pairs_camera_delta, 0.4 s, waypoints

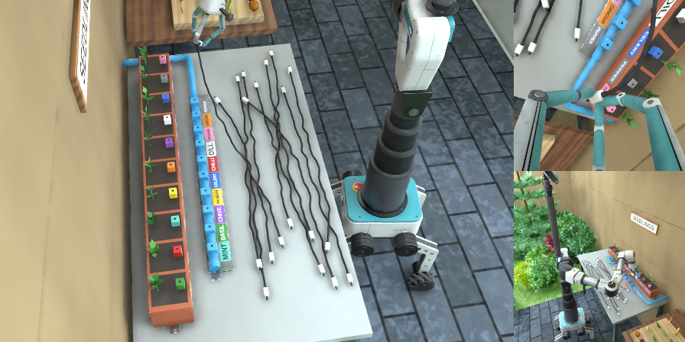R -189 -422 1949, -32 61 73, -93 -4 -38, 10, tips 0 -12 198, -6 8 193, -10 5 198. Base. Camera 2294, 0 -62 -78

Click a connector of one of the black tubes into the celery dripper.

position x=-37 y=+43 z=-38 rotation rx=-18.8 ry=+2.6 rz=+17.3 grip=+34 thumb thumb_x=+0 thumb_y=+34 thumb_z=-16 index index_x=-21 index_y=-23 index_z=-16 middle middle_x=+39 middle_y=-22 middle_z=-22 | base forward=+0 left=+0 turn_left=+0.0
